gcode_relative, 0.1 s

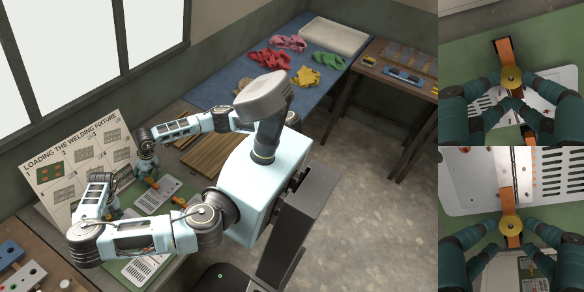R 508 -11 34, 0 0 -100, 13 99 0, 32, tips 18 -24 131, 19 24 131, -19 24 131, -19 -24 131. L 475 222 33, 0 0 -100, -27 -96 0, 20, tips 19 18 130, 19 -18 130, -19 -4 131, -19 6 131. Base. Camera -150 628 1139, 34 -62 -70, -82 -56 10

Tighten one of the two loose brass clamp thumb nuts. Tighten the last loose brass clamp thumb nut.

T1 G91 G1 X0.0 Y0.0 Z0.0 A0.0 B0.0 C0.0 S31.3
T2 G91 G1 X1.1 Y1.9 Z0.8 A0.0 B0.0 C-4.9 S6.0
